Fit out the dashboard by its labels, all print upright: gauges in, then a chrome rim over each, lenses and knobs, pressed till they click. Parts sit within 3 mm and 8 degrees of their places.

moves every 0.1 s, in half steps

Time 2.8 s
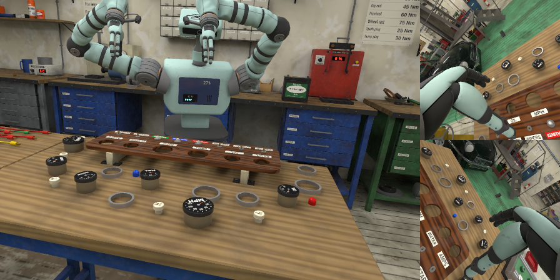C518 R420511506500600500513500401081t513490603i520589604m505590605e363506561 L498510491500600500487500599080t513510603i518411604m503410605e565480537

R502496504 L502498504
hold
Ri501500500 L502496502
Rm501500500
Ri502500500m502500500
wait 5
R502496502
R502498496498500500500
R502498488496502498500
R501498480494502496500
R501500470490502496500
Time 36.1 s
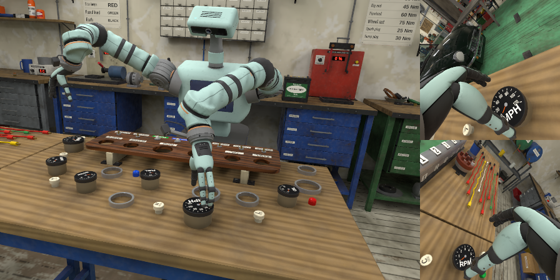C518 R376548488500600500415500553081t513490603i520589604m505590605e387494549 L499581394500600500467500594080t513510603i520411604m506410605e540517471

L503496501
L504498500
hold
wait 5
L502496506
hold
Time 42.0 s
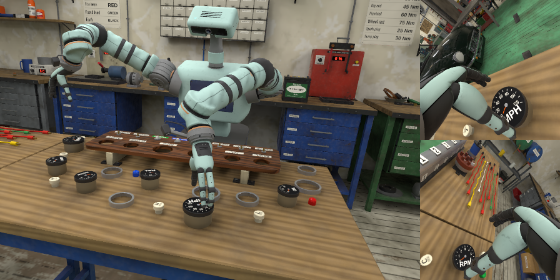C518 R376548488500600500415500553081t513490603i520589604m505590605e387494549 L499581393500600500468500595080t513510603i520411604m506410605e540517471

hold
hold
L499522509498498501500
L498544511498496501500
L499538509
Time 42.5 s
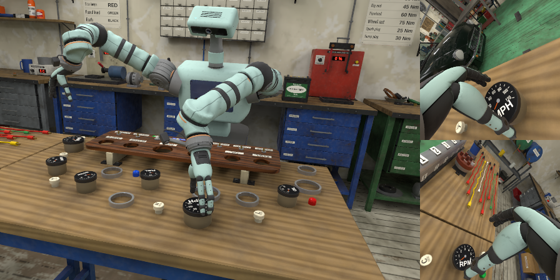C518 R376548488500600500415500553081t513490603i520589604m505590605e387494549 L499588395500600500466500594080t513510603i520411604m506411605e539520471

L501522504
L503508503
hold
hold
hold
R503526507 L503498503t500498501i500506501m500503500
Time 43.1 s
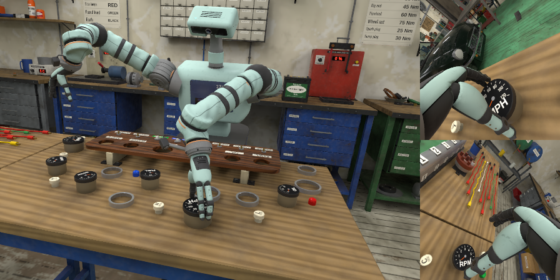C518 R376548488500600500415500553081t513490603i520589604m505590605e387494549 L499590395500600499466501594080t513510603i520411604m506410605e539522470

R503556518 Lt500492501i500511501m500508500
R502568533 Lt500488501i500514501m500512500
R506570547500498500500 L503494503t500488501i500511500m500512500
R506568549 L504494505t500496501i501500500m500502500
R505566541 L504496505t500491502i500505501m500502500
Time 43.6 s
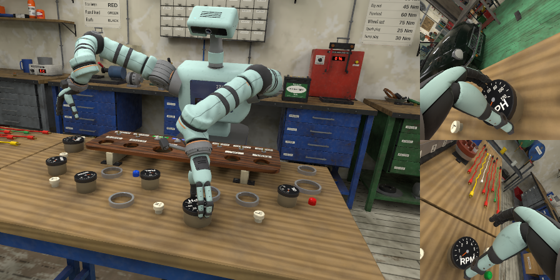C518 R377567497500600500415500552081t513490603i520589604m505590605e382503555 L499590395500600500466500594070t513504605i520421605m505421605e539522470

R503566525 Lt500480502i499511501m500508500
R502564510 Lt501471501i498517500m500514499
R503540503 L503494503i498516500
R503510501 L503492503t502470499i498518499m500515498
L503484503
